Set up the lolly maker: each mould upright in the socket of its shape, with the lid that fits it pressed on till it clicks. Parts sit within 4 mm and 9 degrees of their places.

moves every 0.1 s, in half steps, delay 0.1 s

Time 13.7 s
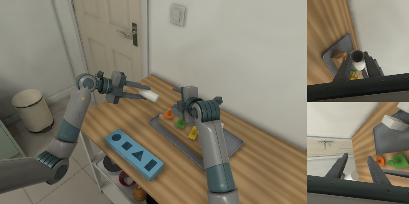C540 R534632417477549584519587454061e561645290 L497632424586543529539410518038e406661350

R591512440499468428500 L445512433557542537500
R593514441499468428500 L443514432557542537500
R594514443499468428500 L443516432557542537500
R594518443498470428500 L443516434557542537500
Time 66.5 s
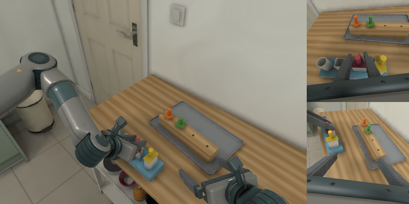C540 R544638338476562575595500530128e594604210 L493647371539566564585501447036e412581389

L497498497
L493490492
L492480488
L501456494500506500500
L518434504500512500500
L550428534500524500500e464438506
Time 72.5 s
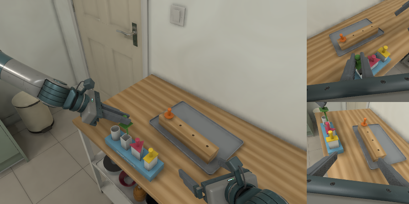C540 R544638338476562575595500531128e594604210 L482629381574564522528500404016e353563387

hold
hold
hold
L496514499
L496534499
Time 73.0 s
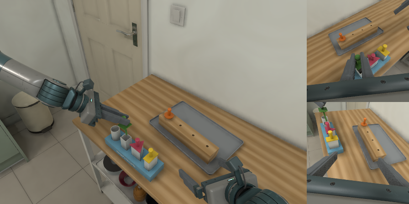C540 R544638338476562575595500531128e594604210 L481629380574564522528500404016e352563387

L496556499e503548507
L496572499e503564507
L498572498e505560507
L498564498e503558505
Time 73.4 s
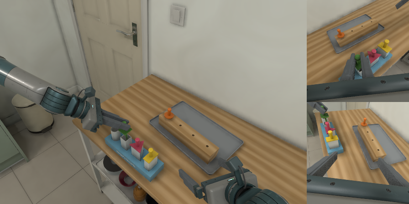C540 R544638338476562575595500530128e594605210 L481639380574564521528500404016e353572388

L498548498e505542503
L497536497e503530503
L498528498
L498522500
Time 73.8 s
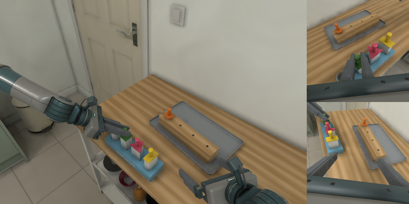C540 R544638338476562575595500530128e594604210 L481646380574564522528500404016e353578388

L498520500
L496520499500500500500
L498520500
hold
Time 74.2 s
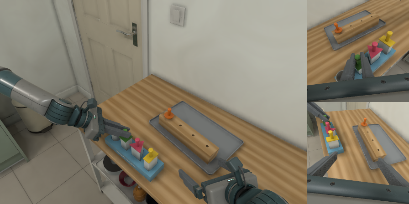C540 R544638338476562575595500531128e594605210 L481647380575563522528501404016e353580388

L496512499
L496504499
L496502499
hold
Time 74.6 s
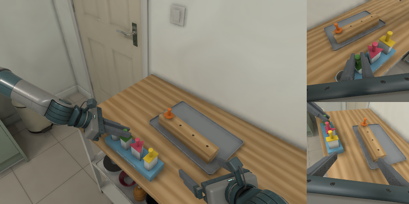C540 R544638338476562575595500530128e594605210 L481646380575563522528501404016e353580388

hold
hold
hold
L498498500500500500500
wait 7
L498498498500500500520
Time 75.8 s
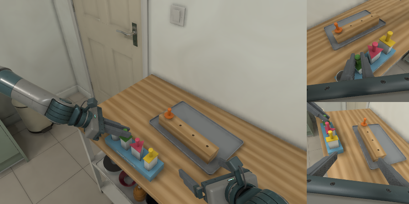C540 R544638338476562575595500530128e594604210 L481646380574563522528501404016e353579388

hold
hold
hold
L496496499
L490488498
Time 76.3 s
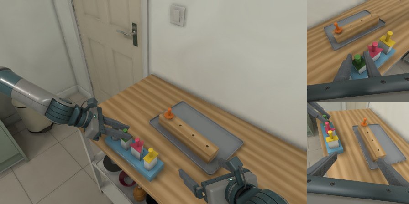C540 R544638338476562575595500530128e594604210 L481646380574563522528500404036e353579388

L488472499500498500500
L496448509500494500500
L516428528500490500500e518444504
L555430555500484500500e562438514
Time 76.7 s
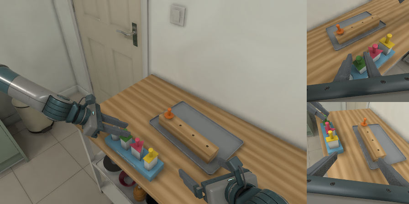C540 R544638338476562575595500530128e594604210 L481640382574563524530500405036e352575388

L593442582500478500505e598448522
L619464600500474500500e628468524
L632480609500472500503e641490521
L636500610500472500500e650504515
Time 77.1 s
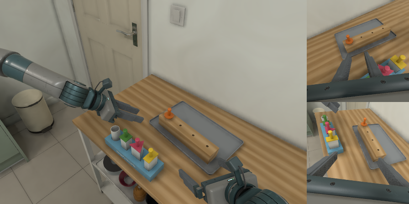C540 R544638338476562575595500530128e594605210 L498633396570564532541500409044e370568391

L631516605500472500500e650520508
L613530591500476498500e631530502
L588534573502480498500e605540499
L555530547502486498500e570534497
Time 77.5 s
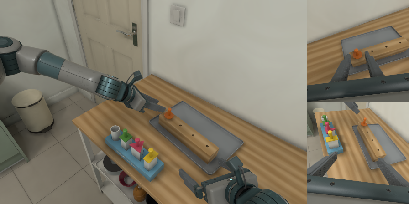C540 R544638338476562575595500530128e594604210 L517637411565564541553500415044e391571392

L529520527502492498503
hold
hold
L500500500500498500500
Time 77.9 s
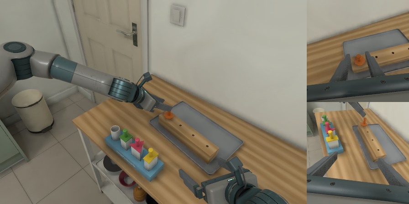C540 R544638338476562575595500530128e594604210 L521640415564564543556500417047e395574392

hold
hold
hold
hold
hold
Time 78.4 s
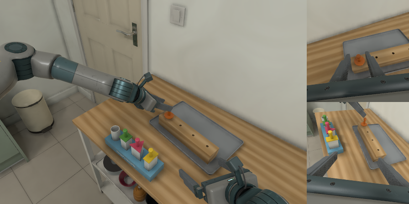C540 R544638338476562575595500530128e594604210 L521640415563564544556500417047e396574392

L503512503
L510526508
L521546515
L527554518
L527556518e538542494
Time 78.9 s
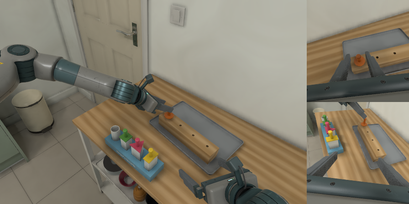C540 R544638338476562575595500530128e594604210 L523644416563564543556500417047e399578391

L523548515e534536493
L514532509e524524495
L507516504
hold
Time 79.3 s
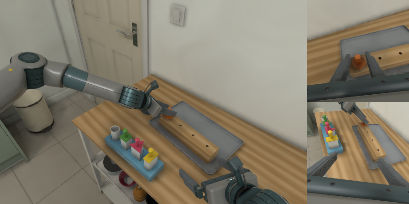C540 R544638338476562575595500530128e594604210 L527652419563564544557500417047e403583391

L498500498500500498460
L498498500500500500460
L498498500500500500470
hold
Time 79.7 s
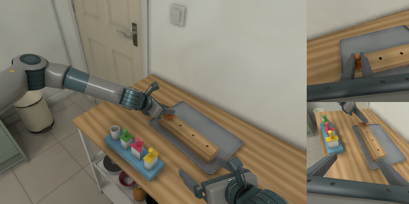C540 R544638338476562575595500531128e594604210 L527652419564564544557500417016e403583391

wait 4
L497488497
L497476497
L496448499
L494422499e494444501
